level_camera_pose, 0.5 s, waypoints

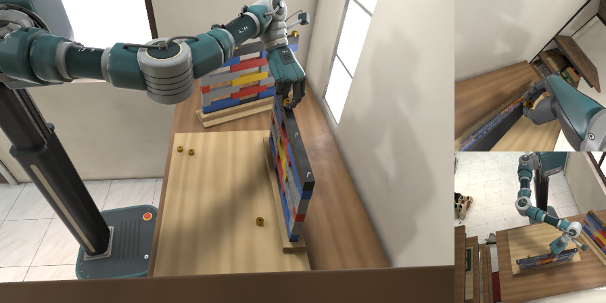R 153 444 652, 0 100 -1, 45 -1 -89, 14, tips 15 33 124, 24 61 125, 6 62 125, -10 42 57, -22 41 51. Base. Camera 743, -1 70 72, 100 2 0
R538611413500600499545499411014t500500500i500500500m500500500r500500500l500500500 B500500500

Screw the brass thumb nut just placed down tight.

R538611413499600499514499401019t500497500i500503500m500503500l500500501
